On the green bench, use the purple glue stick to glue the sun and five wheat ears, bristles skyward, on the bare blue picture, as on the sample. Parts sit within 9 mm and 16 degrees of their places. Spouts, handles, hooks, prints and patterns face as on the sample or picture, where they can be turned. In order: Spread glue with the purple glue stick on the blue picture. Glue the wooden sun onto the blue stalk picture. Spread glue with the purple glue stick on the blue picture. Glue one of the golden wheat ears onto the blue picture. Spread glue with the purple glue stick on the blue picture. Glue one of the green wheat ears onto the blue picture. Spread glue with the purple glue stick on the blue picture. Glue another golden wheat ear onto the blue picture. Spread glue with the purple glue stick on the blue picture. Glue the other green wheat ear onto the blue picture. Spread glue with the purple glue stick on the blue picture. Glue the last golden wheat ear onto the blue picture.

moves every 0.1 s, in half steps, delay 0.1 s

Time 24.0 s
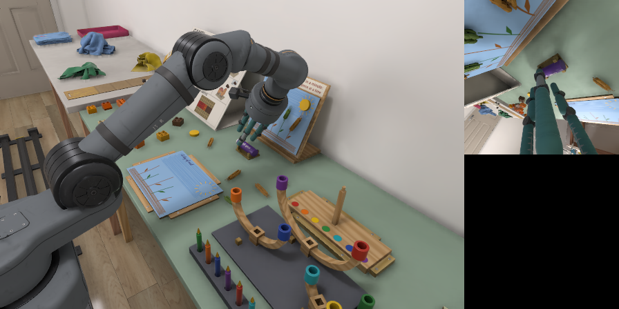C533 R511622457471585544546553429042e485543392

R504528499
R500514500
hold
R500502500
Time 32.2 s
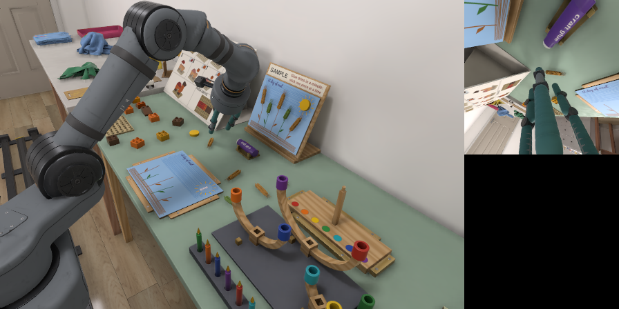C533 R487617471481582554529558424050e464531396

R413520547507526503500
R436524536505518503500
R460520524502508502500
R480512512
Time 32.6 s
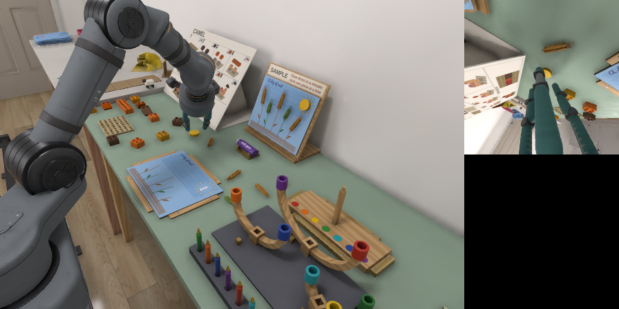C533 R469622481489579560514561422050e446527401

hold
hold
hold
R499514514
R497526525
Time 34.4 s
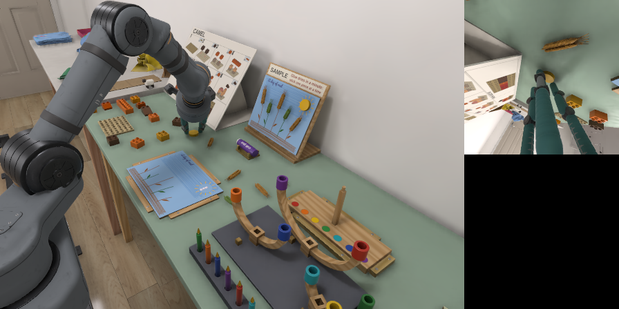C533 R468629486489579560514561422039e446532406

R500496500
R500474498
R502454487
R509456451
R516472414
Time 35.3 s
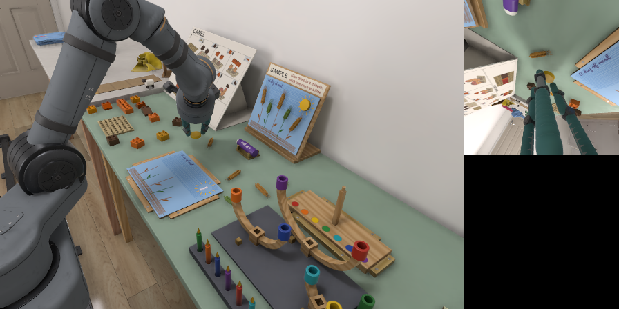C533 R472619463490579561515562423039e446521390

R523502382498494500500
R522502380
R522502380498496500500
R521504384498494502500
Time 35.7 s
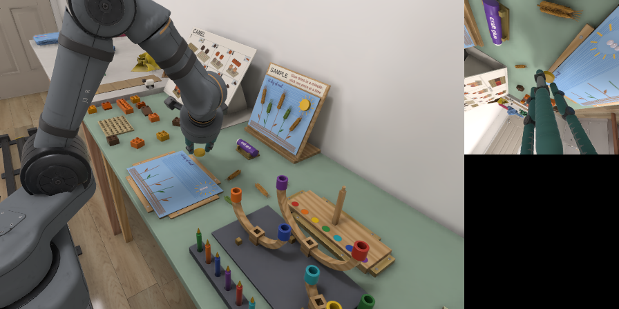C533 R477619434488579561517562423039e450515373

R520512399
R515520418
R509522448
R505522473
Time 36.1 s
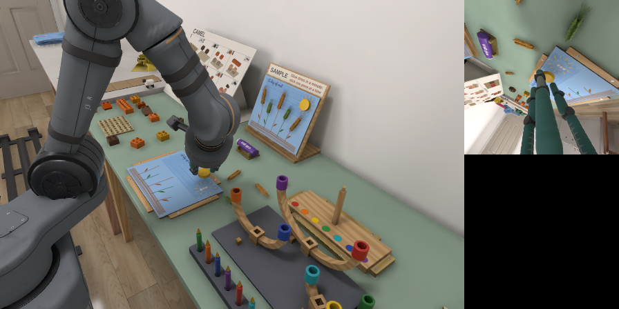C533 R481621413486578561518562424039e457515364

R502516487
hold
hold
hold
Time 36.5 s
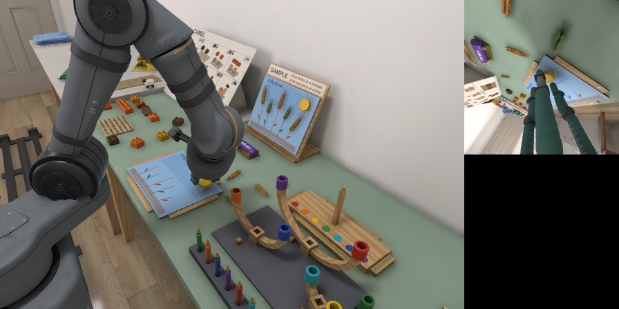C533 R481624411485578560518562424039e459516364

R500510500
R502518500
R502518500
R502514500
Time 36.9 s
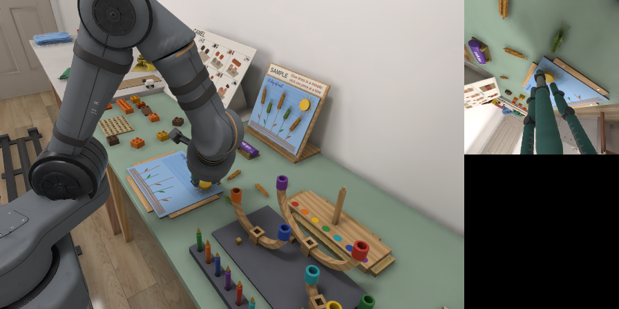C533 R481626411485579560518562424039e461517364

R500508500
hold
hold
R500504500
R500502500498500498509
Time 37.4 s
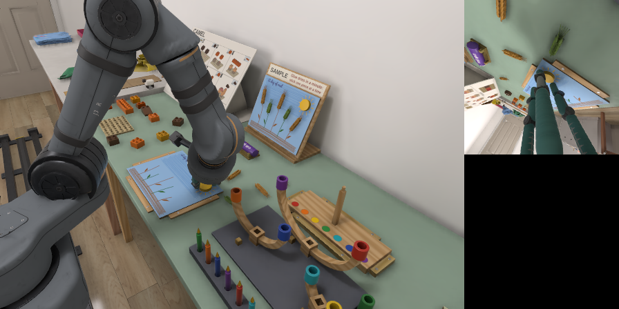C533 R482627411485578560518562424039e462518364

hold
hold
hold
R500494500
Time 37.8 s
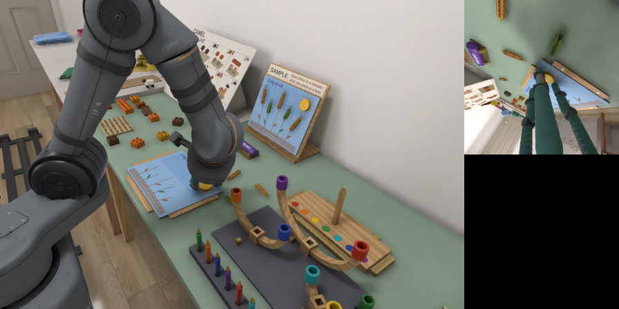C533 R482627411486579560519561423048e462518364

R505474493
R513456495500500500494
R533460535498494500500
R554476582496486499500
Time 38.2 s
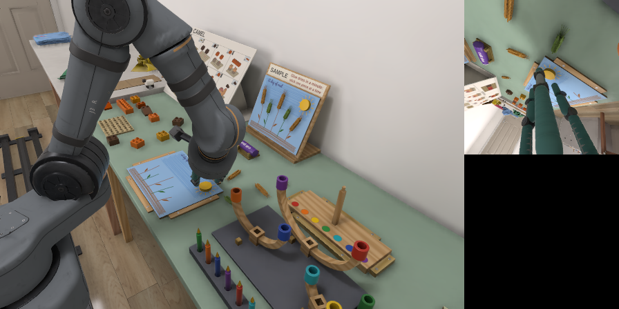C533 R483622410486579560519561423047e458515363

R563490608493478497500
R564494612493474495500
R563494608495472495500
R563498606495474497500
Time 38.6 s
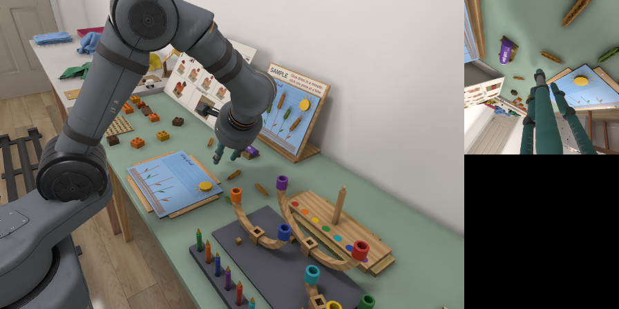C533 R496618431478583552532556424042e467522375

R557504597497480496500
R550508584499484496500
R538508560502490498500
R525508538
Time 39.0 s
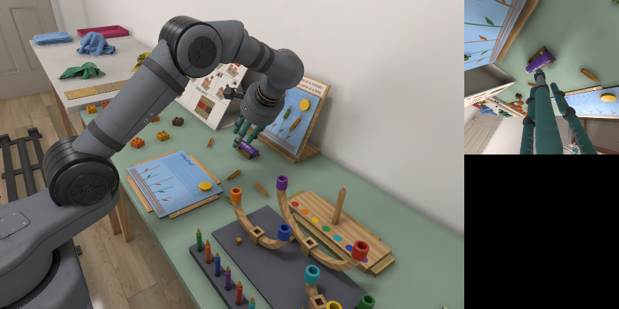C533 R508619452471585544545552428042e482538389

R513504518
hold
hold
hold
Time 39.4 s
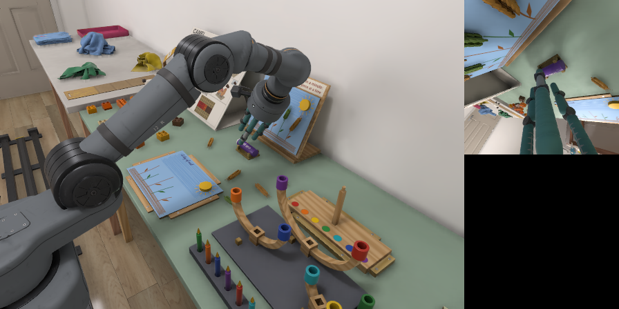C533 R512620456471585544547553429042e485544392

R502522502
R504542501500502500494
R502540500
R502526498500502500500
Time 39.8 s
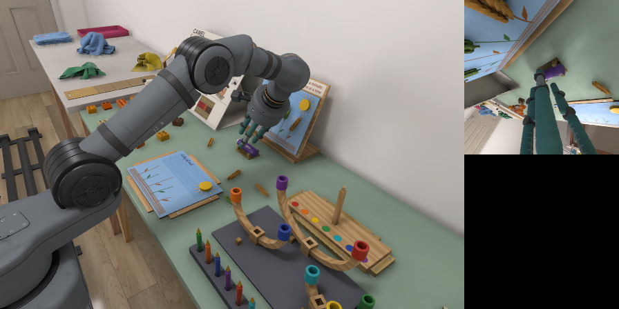C533 R512624457471585544546553429041e486545392

R500512498
R500504500
hold
hold
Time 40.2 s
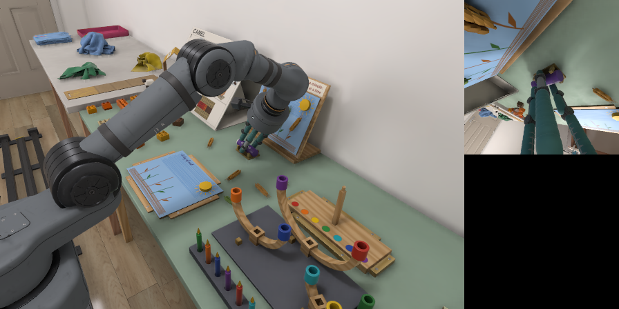C533 R512628456471585545546553428036e486546392

hold
hold
R500500502500500500486
hold
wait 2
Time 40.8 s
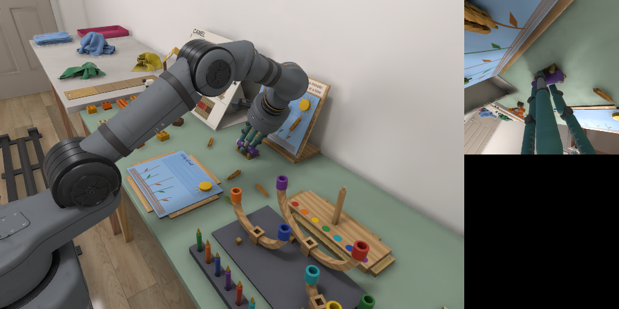C533 R512628457471585545545553428031e486546393

hold
hold
hold
hold
